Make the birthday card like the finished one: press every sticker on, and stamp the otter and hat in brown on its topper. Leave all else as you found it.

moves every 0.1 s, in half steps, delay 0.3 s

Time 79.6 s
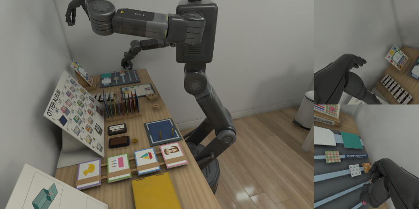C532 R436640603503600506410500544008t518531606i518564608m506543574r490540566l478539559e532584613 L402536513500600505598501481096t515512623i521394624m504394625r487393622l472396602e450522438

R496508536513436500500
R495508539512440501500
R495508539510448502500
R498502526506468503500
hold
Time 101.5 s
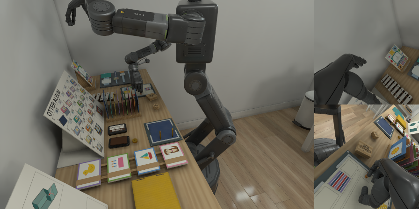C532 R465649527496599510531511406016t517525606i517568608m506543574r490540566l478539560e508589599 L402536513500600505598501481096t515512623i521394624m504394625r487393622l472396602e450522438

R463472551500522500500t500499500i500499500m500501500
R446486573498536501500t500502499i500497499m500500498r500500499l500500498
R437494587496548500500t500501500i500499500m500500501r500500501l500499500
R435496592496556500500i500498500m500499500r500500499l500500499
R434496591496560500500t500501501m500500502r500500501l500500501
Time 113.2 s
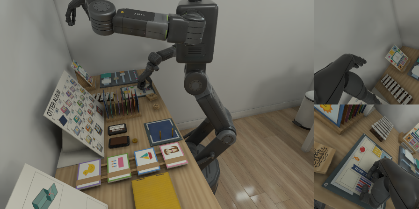C532 R474651538512599503403512477009t517529606i518563607m506544574r490540566l478539559e543597603 L402536513500600505598501481096t515512623i521394624m504394625r487393622l472396602e450522438

Ri500499499
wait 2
R498482501t500498500i500502499
R493466508t499492501i499508499m500500501
R475466531t499490500i499510499
R457480552499500503500t499491500
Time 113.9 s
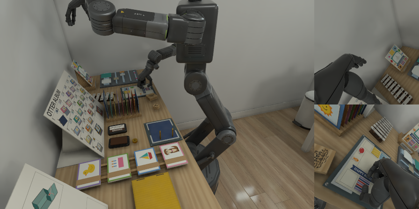C532 R475649538513599503404513477010t517529606i517565608m506544574r490540566l478539560e542596604 L402536513500600505598501481096t515512623i521394624m504394625r487393622l472396602e450522438

R442490571
R435494579498500505500t500498500
R433494583499500507500
R433496583499500507500
R433496583499500507500
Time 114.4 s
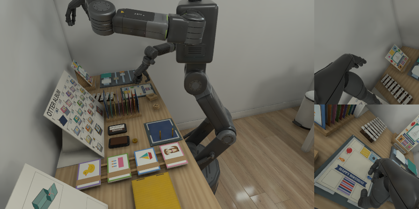C532 R465643550511599503403512477027t516518607i516575607m506544575r490540566l478539560e539589611 L402536513500600505598501481096t515512623i521394624m504394625r487393622l472396602e450522438

R434498582499500507500
R434496582499500507500
R434498582499500507500
R434496582499500507500
R434498582498500505500
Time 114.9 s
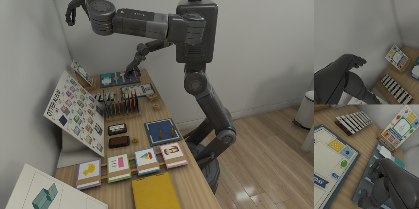C532 R447643571506600501403506476027t517518607i516575607m506544575r490540566l478539560e535582615 L402536513500600505598501481096t515512623i521394624m504394625r487393622l472396602e450522438

R438496575498500505500
R443498568
R456496554500500504500
R467496540
R484496522
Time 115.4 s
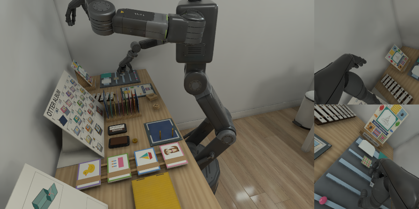C532 R430643592501600500403501476027t517518607i516575607m506544575r490540566l478539560e527580615 L402536513500600505598501481096t515512623i521394624m504394625r487393622l472396602e450522438

R496498505
hold
hold
hold
R503510492
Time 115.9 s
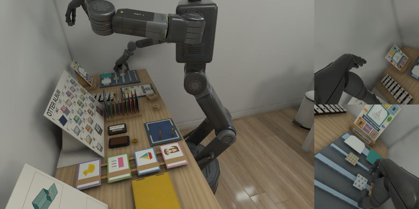C532 R424643599500600500403500476027t517518607i516575607m506544575r490540566l478539560e523580614 L402536513500600505598501481096t515512623i521394624m504394625r487393622l472396602e450522438

R502522487500502500500
R503526489
R503518496
hold
R501502497
hold
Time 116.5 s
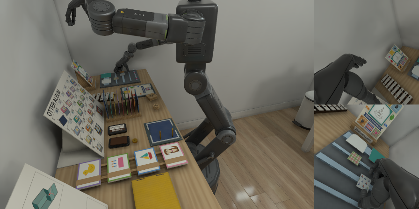C532 R424647598500600500403500477027t517518607i516575607m506544575r490540566l478539560e523582612 L402536513500600505598501481096t515512623i521394624m504394625r487393622l472396602e450522438

hold
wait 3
R504496498
hold
hold
hold
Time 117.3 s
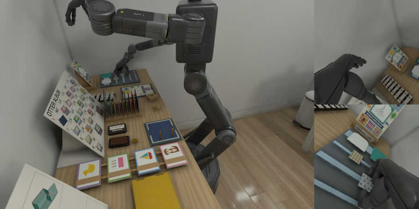C532 R424648598500600500403500477027t517518607i516575607m506544575r490540566l478539560e523582612 L402536513500600505598501481096t515512623i521394624m504394625r487393622l472396602e450522438

Rt500503500i500498501
Rt501509500i501492501
Rt500503500i500499500m500500499
Rt500503499i500497499m500500497r500500498l501501498
Rt499497499i500498499m499500500r499500500l501500500
Rt500500499i501495499m500500499r500500498l500501499
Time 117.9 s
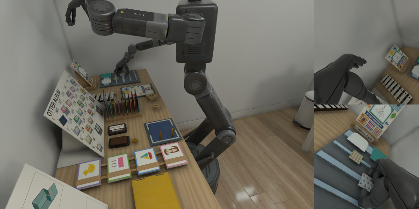C532 R425648598500600500403500477020t517522607i517571608m506544575r490540566l478539560e523582612 L402536513500600505598501481096t515512623i521394624m504394625r487393622l472396602e450522438

Rm500500497r500500497l500500497
Rt500503499i500496499l500500497
Rt500503499m500500497r500500497l501500498
Ri501495499m500500497r500500497l501501498
R501496497m500500497l500501498
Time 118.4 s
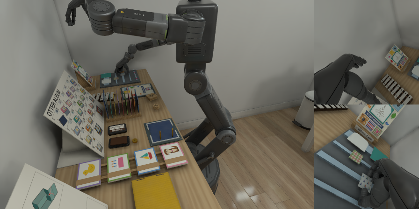C532 R424648598500600500403500477021t517521606i517569607m506544571r490540563l479539557e523582612 L402536513500600505598501481096t515512623i521394624m504394625r487393622l472396602e450522438

R502486495m500500497r500501498
R504476487
R510472463t499502499r499501499l500501499
R519478436
R525486410
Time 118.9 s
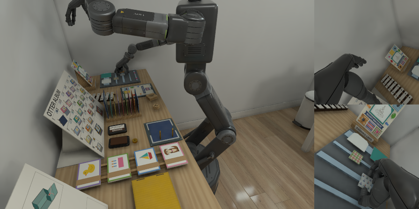C532 R424647597500600500403500477020t517522607i517570608m506544567r490541560l479540554e523581613 L402536513500600505598501481096t515512623i521394624m504394625r487393622l472396602e450522438

R530492397
R531496387
R531496387
R529496388
R530498389
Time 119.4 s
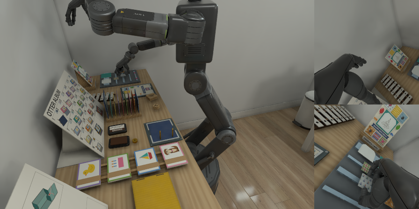C532 R430643579500600500403500477020t517522607i517570608m506544566r490541559l478541553e526585611 L402536513500600505598501481096t515512623i521394624m504394625r487393622l472396602e450522438

R531498387500498500500
R531500387e486538456
R529498388
R529498388
R529500395
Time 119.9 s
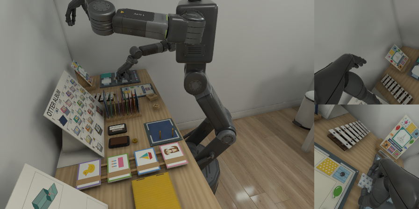C532 R437643551500600500403500476020t517522607i517570608m506544566r490541559l478541553e525595601 L402536513500600505598501481096t515512623i521394624m504394625r487393622l472396602e450522438

R527506405
R522512425
R515516447
R508512473
hold
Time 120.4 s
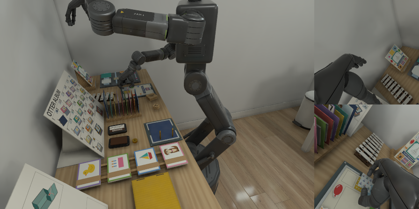C532 R444644525500600500403500476020t517522607i517570608m506544566r490541559l478541553e522605587 L402536513500600506598501481096t515512623i521394624m504394625r487393622l472396602e450522438

hold
hold
hold
hold
R502500499
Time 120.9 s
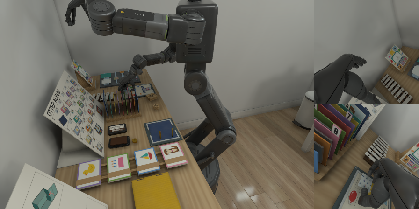C532 R445646520500600500403500476020t517522607i517570608m506544566r490541559l478541553e522606584 L402536513500600506598501481096t515512623i521394624m504394625r487393622l472396602e450522438

hold
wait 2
R500510500502500504500
R500522500503498505500
R502526499503498505500
R500516500
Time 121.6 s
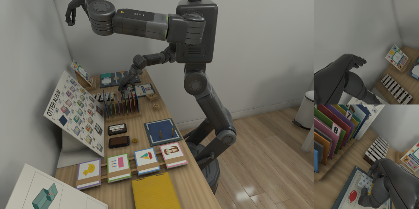C532 R445647520500600500403500476020t517522607i517570608m506544566r490541559l478541553e522606584 L402536513500600506598501481096t515512623i521394624m504394625r487393622l472396602e450522438

R500510500
hold
hold
hold
R502500499t500501500i500497499
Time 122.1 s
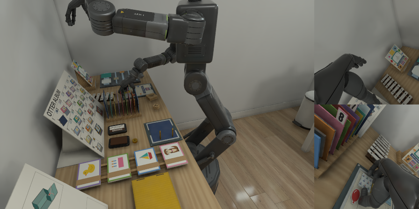C532 R445652520497600501403497475020t517522607i517570608m506544566r490541559l478541553e524607584 L402536513500600506598501481096t515512623i521394624m504394625r487393622l472396602e450522438

Rt500499500i500499500
Ri500501500
Rt500498500i500502500
Rt500497500i500503500
Rt500497500i500504500
Ri499506501
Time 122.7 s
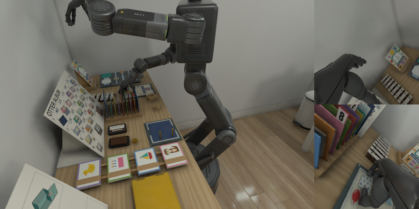C532 R445652520497600501403497475021t517521607i517570608m506544566r490541559l478541553e524607584 L402536513500600506598501481096t515512623i521394624m504394625r487393622l472396602e450522438

Ri499506501
Ri499505501
hold
Ri500503501
hold
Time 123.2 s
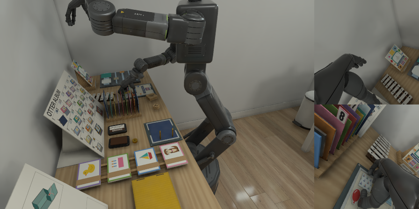C532 R445652520497600501403497475026t517518607i517575608m506544566r490541559l478541553e524607584 L402536513500600506598501481096t515512623i521394624m504394625r487393622l472396602e450522438

hold
R502490499
R504482498
R514482502500500491500m500500501r500500501l500500501
R530490505501500481500i500498499m500500504r500498503l501498503
R536494508504500478500m500500506
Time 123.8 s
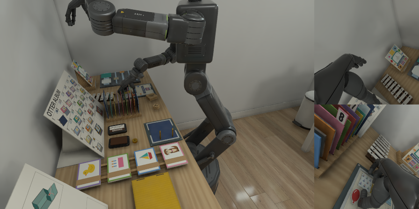C532 R445650520497600501403497475028t517518607i517578609m506544566r490541559l478541553e524607584 L402536513500600506598501481096t515512623i521394624m504394625r487393622l472396602e450522438

R535496507504500478500m500500506r500498503l500500503
R522504504r500500502l500500502
R510510502m500500502r500500502
R504514500m500500501r500500502l500500502
R502512499r500500502
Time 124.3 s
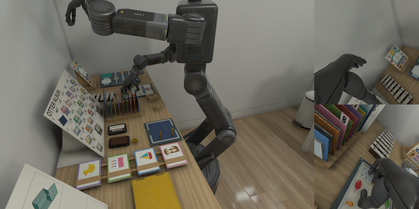C532 R452649522513599503404513476027t517518607i517576608m506544573r490539563l478540557e523606585 L402536513500600506598501481096t515512623i521394624m504394625r487393622l472396602e450522438

Rl501500501
R504508498501500497500i499500501r500501501
Ri499501502
hold
hold
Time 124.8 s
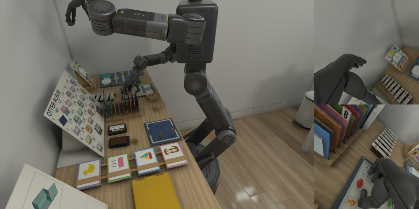C532 R452651522512599503404512476026t517518607i517575606m506544574r490540565l479540559e523606585 L402536513500600506598502481096t515512623i521394624m504394625r487393622l472396602e450522438

R504490507e494492510
R499474516i499503503e490486519
R487462540503500501500
R478458566504500503500i500500499
R470466590505500504500
R467478601505500506500
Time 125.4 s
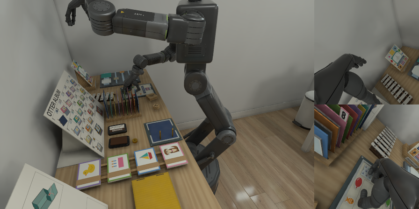C532 R452648524513599503404513476027t517518607i516577609m506544574r490540566l479540559e522604588 L402536513500600506598501481096t515512623i521394624m504394625r487393622l472396602e450522438

R466490603505500506500
R465494606506500508500
R464498609508500507500
R463498607508500507500
R464496604506500508500
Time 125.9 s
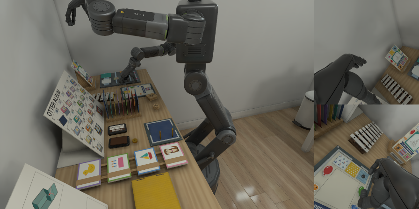C532 R444643548509599507403510476027t517518607i516576608m506544574r490540566l479540559e524595601 L402536513500600505598501481096t515512623i521394624m504394625r487393622l472396602e450522438

R464496604507500510500
R464498604507500510500
R464498604508500507500
R465496606508500507500
R465496606506500508500
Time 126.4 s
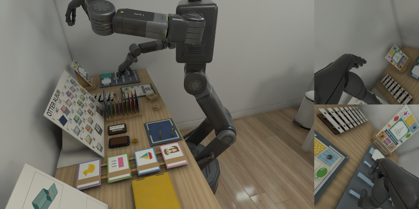C532 R434643576502599514403505477027t517518607i516576608m506544574r490540566l479540559e527587610 L402536513500600505598501481096t515512623i521394624m504394625r487393622l472396602e450522438

R467496601505500506500
R469498593505500506500
R475496574
R483496554504500503500
R492496527
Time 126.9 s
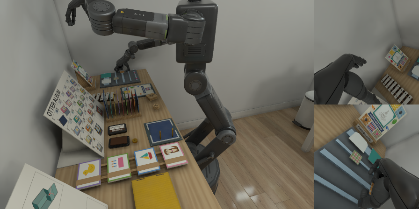C532 R424643602497598519403501477027t517518607i516576608m506544574r490540566l479540559e524581614 L402536513500600505598501481096t515512623i521394624m504394625r487393622l472396602e450522438

R497498508
hold
hold
hold
hold
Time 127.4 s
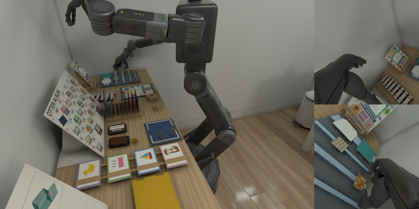C532 R421643612495598520403500477027t517518607i516576608m506544574r490540566l479540559e523580614 L402536513500600505598501481096t515512623i521394624m504394625r487393622l472396602e450522438

hold
R502496495
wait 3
R503512496
R503526496
R504528495
R501516497
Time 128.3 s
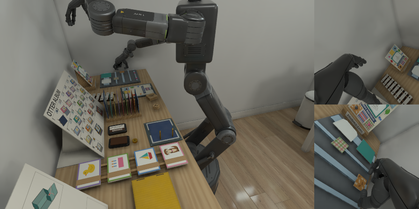C532 R421643612495598520403500477027t517518607i516576608m506544574r490540566l479540559e523580614 L402536513500600505598501481096t515512623i521394624m504394625r487393622l472396602e450522438

R502508499
R502504499
hold
hold
hold
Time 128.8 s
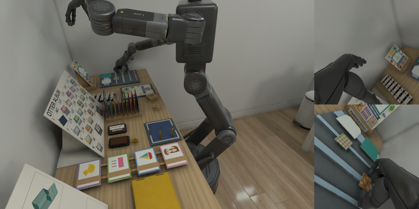C532 R421648612495598520403500477027t517518607i516576608m506544574r490540566l479540559e522582612 L402536513500600505598501481096t515512623i521394624m504394625r487393622l472396602e450522438

Rt500506500i501494500
Rt500510499i501489500
Rt499502499i500498499
Rt500496500i500499500
Rt500499499i501497499
Rt500501499i500496499m500500497r500500497l500500498
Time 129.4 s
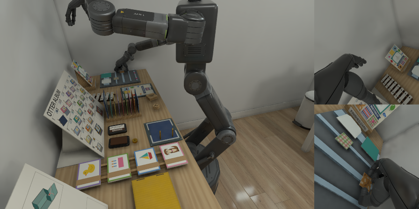C532 R421648612495598520403500477020t516522607i517571608m506544574r490540566l479540559e522582612 L402536513500600505598501481096t515512623i521394624m504394625r487393622l472396602e450522438

R503490496t500503499i500497499
R505480493t500501500i500499500m500500501r500500501l500499501
R517474480t500502500i501496499m500500501r500501500l500499500
R531476459m500500497r500501498l500500498e526490516
R545482436t500503499i501495499m500500497r500500497l501500497
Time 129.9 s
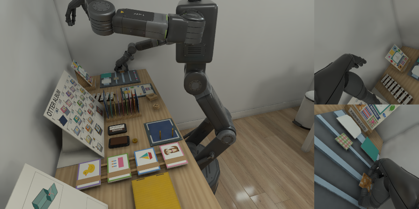C532 R421647611495598520403500477020t517521606i517570607m506544572r490540564l479539558e523582613 L402536513500600505598501481096t515512623i521394624m504394625r487393622l472396602e450522438

R555488419m500500497r500500497l501501497
R563494409m500500497r500500497l501501498
R564496406l500501498
R565496405
R565498405m500501498r500501498l500501499
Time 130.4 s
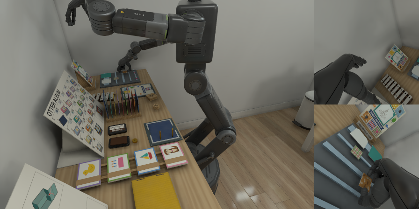C532 R432643596495598521403500477020t517522607i517570608m506544569r490541561l479540555e531581615 L402536513500600505598501481096t515512623i521394624m504394625r487393622l472396602e450522438

R565498408
R565498405
R566498407
R565500405
R565500405
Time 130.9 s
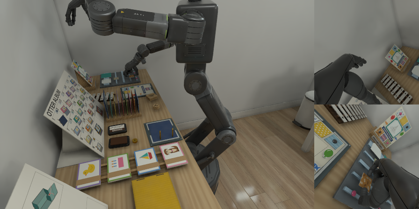C532 R448643573495598521403500477020t517522607i517570608m506545566r490541558l478541553e539587612 L402536513500600505598501481096t515512623i521394624m504394625r487393622l472396602e450522438

R565498408
R566498407500498500500
R565498408
R563502409e515542447
R558504413
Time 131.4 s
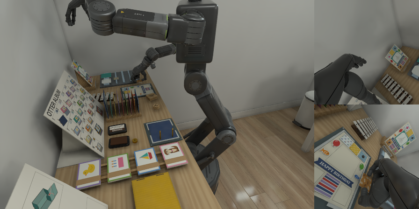C532 R465643549495598520403500476020t517522607i517570608m506545566r490541558l478541553e545597603 L402536513500600505598501481096t515512623i521394624m504394625r487393622l472396602e450522438

R550510427
R538516447
R524516467
R510508486
hold
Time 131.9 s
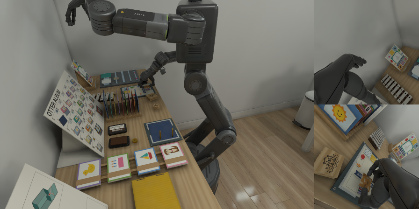C532 R478645530495598520403500476020t517522607i517570608m506545566r490541558l478541553e550607591 L402536513500600506598501481096t515512623i521394624m504394625r487393622l472396602e450522438

hold
hold
hold
R500498500
R498498501
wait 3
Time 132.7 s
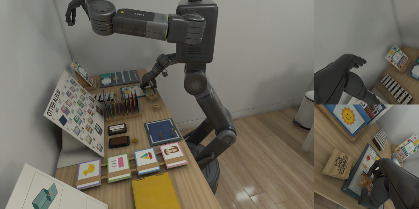C532 R479647528495598520403500476020t517522607i517570608m506545566r490541558l478541553e550607589 L402536513500600506598501481096t515512623i521394624m504394625r487393622l472396602e450522438

R504504498510500502500
R504510498519500506500
R504512495524500508500
R504512495523500506500
R503512496513500504500
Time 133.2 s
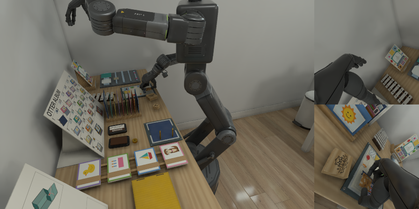C532 R479648529493596526403500476020t517522607i517570608m506545566r490541558l478541553e550608587 L402536513500600505598501481096t515512623i521394624m504394625r487393622l472396602e450522438

R500512500505500502500
R502510499
R502506499
hold
hold
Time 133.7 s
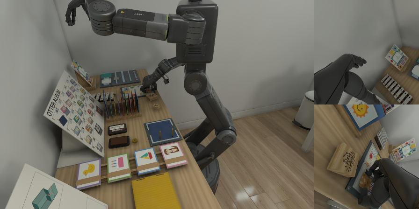C532 R479651529490593537403499476020t517522607i517570608m506545566r490541558l478541553e550610584 L402536513500600506598501481096t515512623i521394624m504394625r487393622l472396602e450522438

R499498498
R497496499
R496498500
R498500501
hold
R502500499
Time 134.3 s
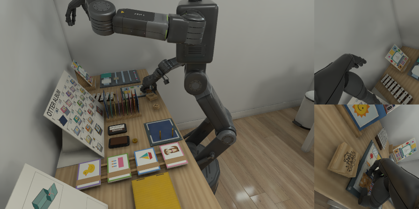C532 R479651529490593536403499476020t517522607i517570608m506545566r490541558l478541553e550610584 L402536513500600506598501481096t515512623i521394624m504394625r487393622l472396602e450522438

hold
hold
Rt499501500i500497499
Rt500501500i500499500
Rt500499500i500501500
Rt500498500i500502500
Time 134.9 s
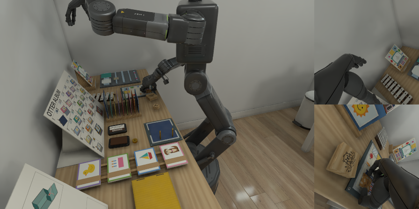C532 R479651529490593536403499476020t517522607i517570608m506545566r490541558l478541553e550610584 L402536513500600506598501481096t515512623i521394624m504394625r487393622l472396602e450522438

Rt500497500i500503500
Rt500496500i500504500
Ri500506501
hold
Ri499505501
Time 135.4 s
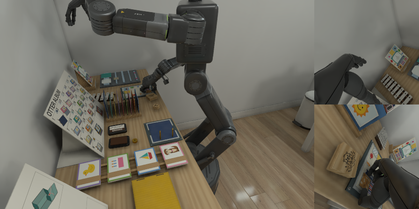C532 R479651529490593536403499476024t517519607i517571608m506545566r490541558l478541553e550610584 L402536513500600506598501481096t515512623i521394624m504394625r487393622l472396602e450522438

hold
hold
hold
R500490500
R503482501499500498500i500500501
